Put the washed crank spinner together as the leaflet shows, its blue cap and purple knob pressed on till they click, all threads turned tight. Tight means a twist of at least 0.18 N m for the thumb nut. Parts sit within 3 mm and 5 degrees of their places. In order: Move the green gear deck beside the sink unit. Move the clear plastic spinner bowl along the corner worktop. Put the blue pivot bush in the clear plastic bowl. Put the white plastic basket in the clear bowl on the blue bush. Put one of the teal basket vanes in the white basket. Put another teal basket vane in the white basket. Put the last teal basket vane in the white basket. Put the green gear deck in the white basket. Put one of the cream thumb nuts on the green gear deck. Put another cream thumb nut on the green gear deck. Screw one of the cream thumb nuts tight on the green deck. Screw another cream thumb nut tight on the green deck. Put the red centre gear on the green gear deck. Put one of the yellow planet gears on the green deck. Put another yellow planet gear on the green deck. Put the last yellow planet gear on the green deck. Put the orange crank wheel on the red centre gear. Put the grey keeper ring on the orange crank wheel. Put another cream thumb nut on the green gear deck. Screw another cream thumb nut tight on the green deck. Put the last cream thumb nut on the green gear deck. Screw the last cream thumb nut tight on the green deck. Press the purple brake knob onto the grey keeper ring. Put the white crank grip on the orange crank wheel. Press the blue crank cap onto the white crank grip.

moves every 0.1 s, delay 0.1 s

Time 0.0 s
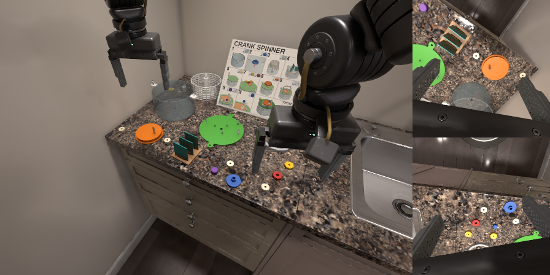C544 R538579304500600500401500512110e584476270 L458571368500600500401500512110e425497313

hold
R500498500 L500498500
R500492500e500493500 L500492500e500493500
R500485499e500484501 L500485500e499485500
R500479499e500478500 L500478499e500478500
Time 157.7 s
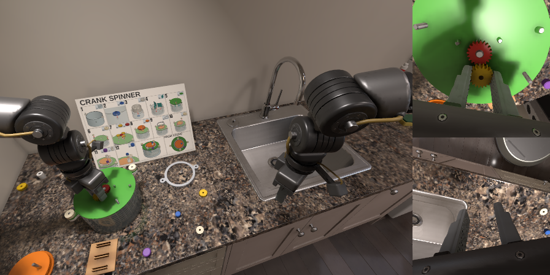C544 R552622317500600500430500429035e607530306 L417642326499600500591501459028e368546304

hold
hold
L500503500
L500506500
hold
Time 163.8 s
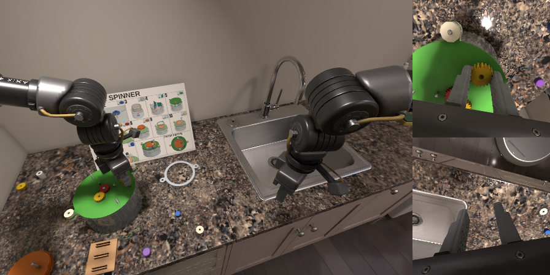C544 R552621317500600500430500429035e607529306 L432637337501600500568500427028e385539317

L483500498
L495500500
hold
hold
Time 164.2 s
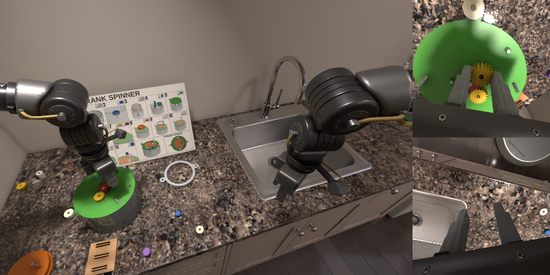C544 R551621317500600500430500429035e607529306 L425637336500600500569500428028e377540312

L499504499
L498508499
L498510500
L500509500
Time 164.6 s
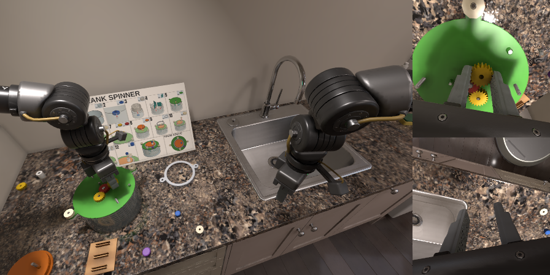C544 R552621317500600500430500429035e607529306 L425639336500600500569500428028e377541312

L501506500
hold
hold
hold
L500502500
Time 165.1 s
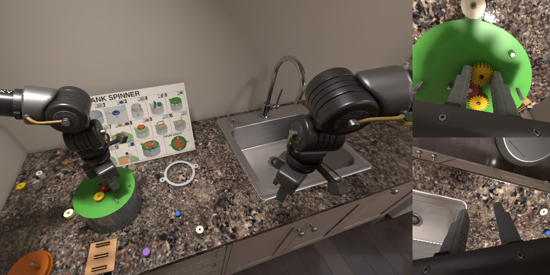C544 R551621317500600500430500429035e607529306 L425641336500600500569500428028e377543312

L500505500
L500505500
L500502500501500500510
L500500500501500500508
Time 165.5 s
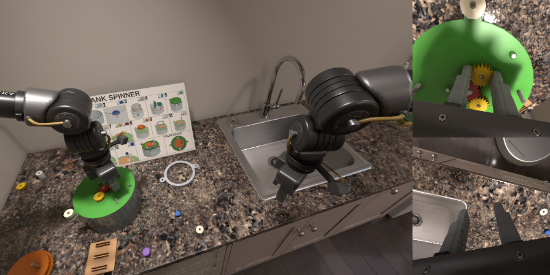C544 R551621317500600500430500429035e607529306 L425643336500600500569500428028e377544313

L500500500500500500500
hold
L500498500
L499487500
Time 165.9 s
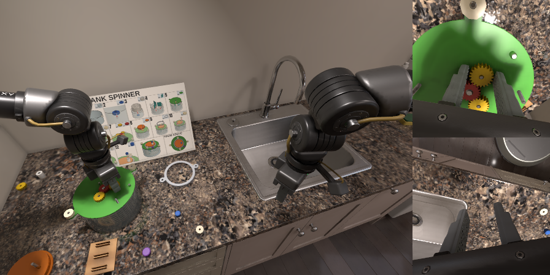C544 R551621317500600500430500429035e607529306 L425643336500600500569500428036e377544313

L495475500500501500508
L480467502498504502500
L462466504496507505500
L446477507495509506500e486486482
